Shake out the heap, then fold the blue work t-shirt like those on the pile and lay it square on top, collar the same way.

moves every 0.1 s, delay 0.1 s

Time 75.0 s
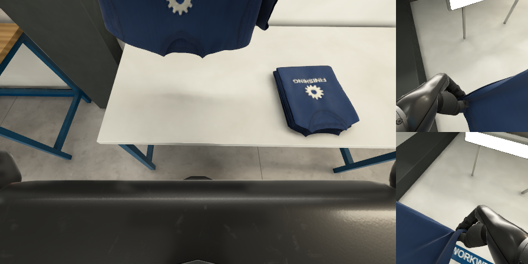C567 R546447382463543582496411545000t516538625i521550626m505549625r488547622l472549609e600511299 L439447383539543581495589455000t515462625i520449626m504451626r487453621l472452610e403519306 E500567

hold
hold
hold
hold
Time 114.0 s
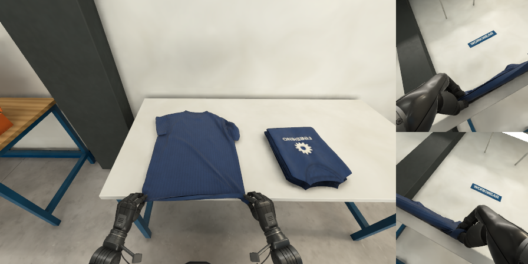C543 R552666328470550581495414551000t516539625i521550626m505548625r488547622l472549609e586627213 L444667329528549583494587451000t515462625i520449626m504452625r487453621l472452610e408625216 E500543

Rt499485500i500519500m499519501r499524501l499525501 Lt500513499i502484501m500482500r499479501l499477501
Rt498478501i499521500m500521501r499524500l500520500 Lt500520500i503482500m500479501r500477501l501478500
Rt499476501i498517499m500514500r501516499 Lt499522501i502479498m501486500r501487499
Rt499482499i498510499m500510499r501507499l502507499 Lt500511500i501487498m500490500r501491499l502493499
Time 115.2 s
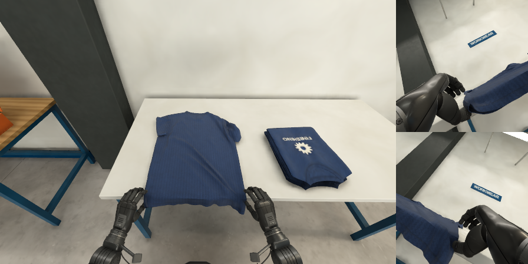C543 R552666328470550581495414551042t515518625i521575626m504575625r487576622l473578610e586627213 L444667329528549583494587451042t515482625i521425626m504425625r488424622l473422609e408625216 E500543

hold
hold
R500500503
R500500504
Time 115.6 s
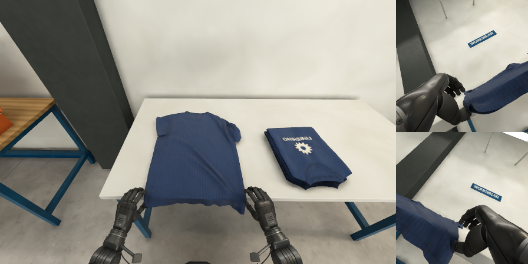C543 R552666328470550581495414551042t515518625i521575626m504575625r487576622l473578610e586627213 L444667329528549583494587451042t515482625i521425626m504425625r488424622l473422609e408625216 E500543

hold
R500500502
hold
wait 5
R505499499499500500500t500498500i500503500m500503500r500503500l500503500 L494499499499500500500t500502500i500498500m500498500r500498500l500498500
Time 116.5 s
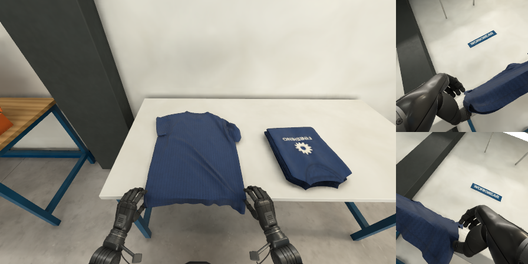C543 R552666329470550581495414551042t515518625i521575626m504575625r487576622l473578610e586627213 L444667329528549583494587451042t515482625i521425626m504425625r488424622l473422609e408625216 E500543

R511497497498501499500t500495500i500505500m500505500r500505500l500505500 L487497497498500500500t500505500i500495500m500495500r500495500l500495500
R520492495496502499500 L478491495496500500500m500495500
R525485495493502498500t500498500i500501500m500501500r500501500l500501500 L472485495494499500500t500501500i500499500m500499500r500499500l500499500
R528476498490504498500t500494500i500505500m500505500r500505500l500505500 L469475498490497501500t500505500i500495500m500495500r500496500l500496500
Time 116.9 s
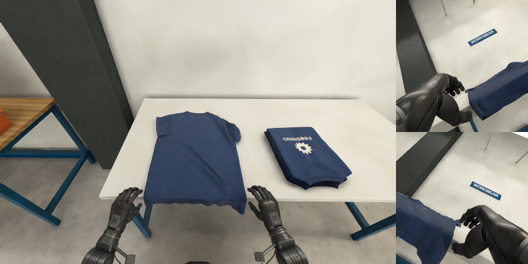C543 R557665327472553580495416554051t515514625i521579626m504580625r487580622l473582610e588625211 L438665327528552581494585448051t515486625i521421626m504420626r487420622l473417609e405623214 E500543

R526467502488505497500t500494500i500506500m500506500r500506500l501503500 L469466503487495502500t500506500i500494500m500494500r500494500l500497500
R521459507486507497500l500503500 L474457510485493502500
R516453512485507497500l500502500 L479452515484493503500l500499500
R512451518485507497500 L485450520483493503500
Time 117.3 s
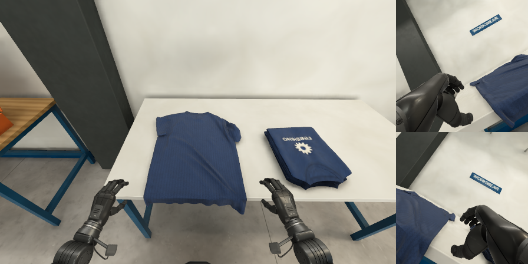C543 R566654328478565573496425566061t515509625i521585626m504585625r487585622l473586610e593620205 L428655328523564574496576435061t515491625i521415626m504415626r487415622l473415609e399616207 E500543

R510452524485506497500 L489451525483494503500l500498500
R507454530485504497500 L493453531484496503500
R504454535485503497500l500501499e512511558 L496454536485497503500l500499500
R502455538486502496500e526500571 L499455538486498504500
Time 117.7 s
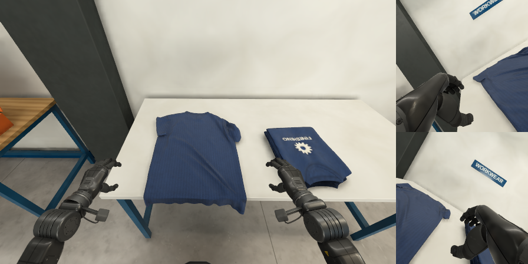C543 R570634337486580558499441581062t515508625i521585626m504586625r487586622l473588610e590625212 L423634338514581558499558419062t515492625i521415626m504415625r487414622l472412609e406623213 E500543

R501455539486502496500l500501500e540484579 L500455539486498504500
R502455539486502496500e548467582 L501455540486499504500
R503455539486502497500l500499500e544455582 L501455540486499503500
R503456540486501497500l499500500e532450580 L500456540486499503500
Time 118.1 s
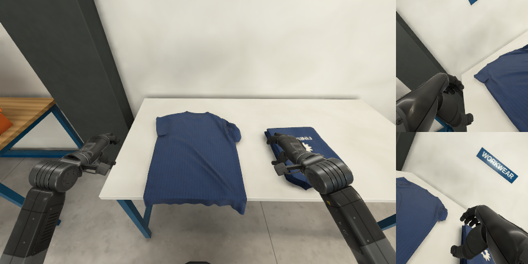C543 R571617351492590542499458591063t515508625i521585626m504586625r487586622l473589609e604620241 L423617352509590542498542409062t515492625i521415626m504415625r487414622l472412609e401624241 E500543

R503455540486501497500l500500499e517451575 L500455539486498503500
R502454539487501497500l501500500e506450570 L500455539486498503500
R501453538487502497500l501500500e495452565 L500454538487499503500
R501458534488501497500e491454555 L500458535488499503500
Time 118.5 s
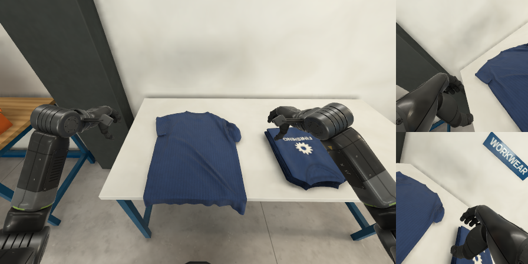C543 R572600365496597524500476597063t515508625i521585626m504586625r487586622l473589609e612601270 L423600367504597524499524403062t515492625i521415626m504415625r487414622l472412609e399612272 E500543

R500462530490501497500e487460546 L500462530490499503500
R501470521493501498500 L501471521493499502500
R500479514496500499500 L501480513496500501500
R500489506 L500490505
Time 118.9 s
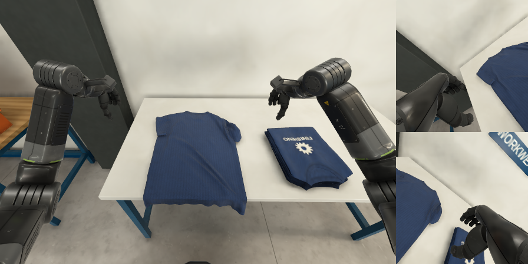C543 R573588375500599511501489599063t515508625i521585626m504586625r487586622l473589609e608585288 L423588377500599510499510401062t515492625i521415626m504415625r487414622l472412609e402596292 E500543

L500495501
L500499499500500500500
hold
hold
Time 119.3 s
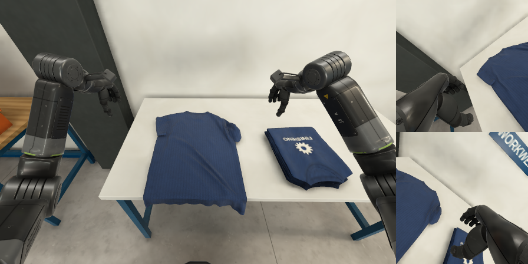C543 R572586377500599510500490599063t515508625i521585626m504586625r487586622l473589609e607583291 L423586378500600510499510400062t515492625i521415626m504415625r487414622l472412609e403593295 E500543

hold
hold
R500498497 L500498497
hold
hold
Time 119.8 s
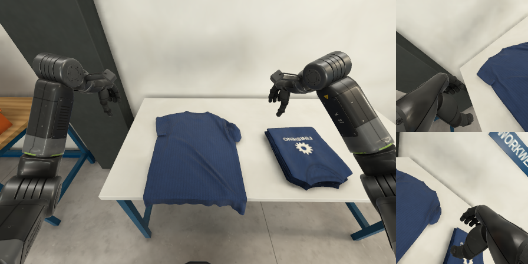C543 R573586377500599510500490599063t515508625i521585626m504586625r487586622l473589609e607583291 L423586378500600510499510400062t515492625i521415626m504415625r487414622l472412609e403593295 E500543

hold
hold
R500500499 L500501499
R500504499e506496499 L500504499e501506500
R500510499e511497497 L500510499e501512501
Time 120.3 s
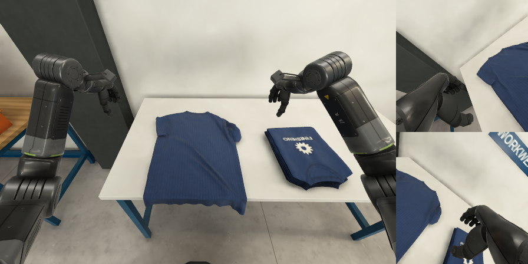C543 R573586376500599510500490599063t515508625i521585626m504586625r487586622l473589609e607583291 L423586378500600510499510400062t515492625i521415626m504415625r487414622l472412609e403593295 E500543

R500516499e512501497 L500516498e501518501
R500521499e509508498 L500522498e500522501
R500526499e509513498 L500527499e500526500
R500528499499500500500e507517498 L500529500e500528500
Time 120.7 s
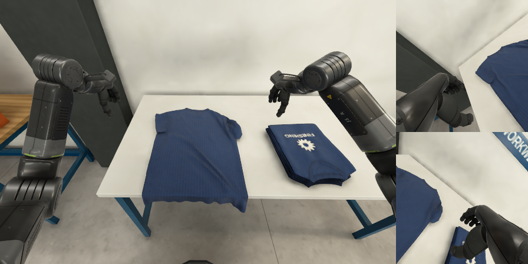C543 R573587376500599510500490599063t515508625i521585626m504586625r487586622l473589609e611577289 L422587377500600510499510400062t515492625i521415626m504415625r487414622l472412609e403592294 E500543

R500525499e505517500 L500525500e500526501
R500523499e504517500 L500522499500500500500e500524502
R500523499e505518500 L500522499e499523502
R500521499e504519501 L499521499e499523503
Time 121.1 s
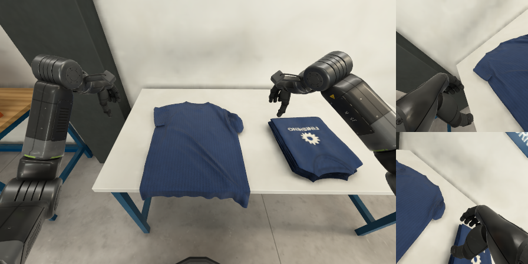C544 R573588374500600509500491600063t515508625i521585626m504586625r487586622l473589609e614574287 L423588376500600509499509400062t515492625i521415626m504415625r487414622l472412609e403594292 E500543

R500521499e504519502 L499522499e499524503
R499521499e504520502 L500521499e499524504
R500522499e504520502 L500523499e499525504
R500523499e504521502 L500523499e499525504
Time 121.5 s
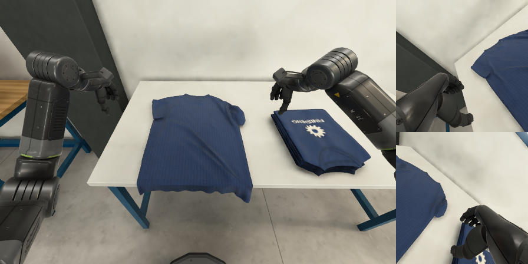C545 R572587371500600509500491600063t515508625i521585626m504586625r487586622l473589609e615572284 L423587373500600509499509400062t515492625i521415626m504415625r487414622l472412609e403594290 E500543

R500524499e504521502 L500523499e498526504
R499522500e503522503 L500522499500500500500e498525505
R500522499e504522503 L499523499e498526505
R500523499e504522503 L499523499e498526505
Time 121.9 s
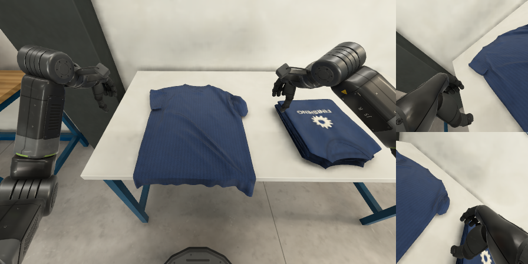C547 R572587368500600509500491600063t515508625i521585626m504586625r487586622l473589609e617570281 L423587369500600509499509400062t515492625i521415626m504415625r487414622l472412609e402594288 E500543

R500522499e504522503 L499522499e498526505
R499520499e504521504 L500520499e498525506
R500519499e504521504 L500520499e498525507
R500517498e505520504 L500517499e497524508
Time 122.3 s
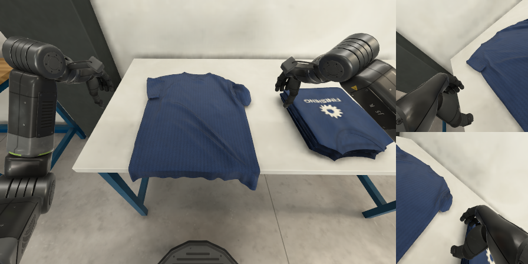C550 R572585362500600509500491600063t515508625i521585626m504586625r487586622l473589609e619568277 L422585364500600509499509400062t515492625i521415626m504415625r487414622l472412609e401593284 E500543

R500513498e504518505 L500512498e497520509
Re503510503 Le498512506
R500499498501500500500 L500500498501500500500
R500497498
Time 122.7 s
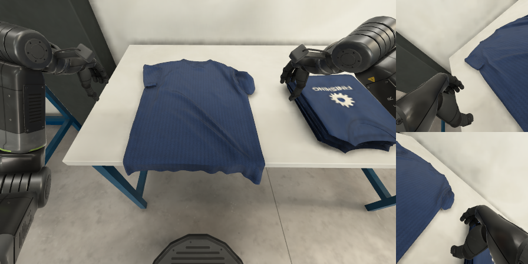C552 R572581357500600510500490600063t515508625i521585626m504586625r487586622l473589609e620566273 L422581358500600509499509400062t515492625i521415626m504415625r487414622l472412609e400592282 E500543

hold
hold
hold
L500500500
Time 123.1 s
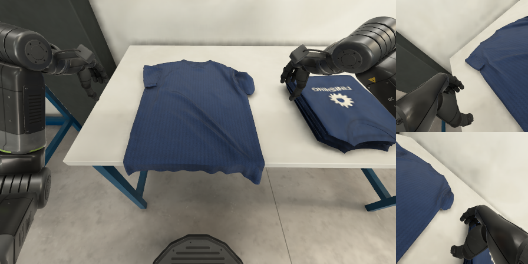C552 R572581358500599510500490599063t515508625i521585626m504586625r487586622l473589609e621566273 L422581359500599510499510401062t515492625i521415626m504415625r487414622l472412609e400593282 E500543

B505500500
B516500500
B529500500
B541500500
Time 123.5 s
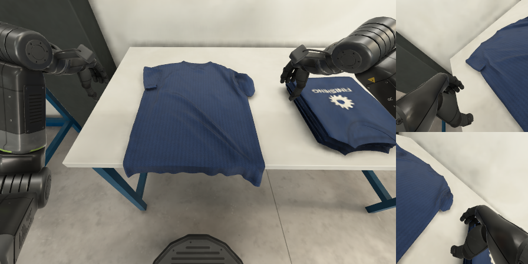C551 R573580358500599511500489599063t515508625i521585626m504586625r487586622l473589609e621566274 L422580360500599511499511401062t515492625i521415626m504415625r487414622l472412609e400593283 E500543

B550500500
B555499501
B556499501
B553500500
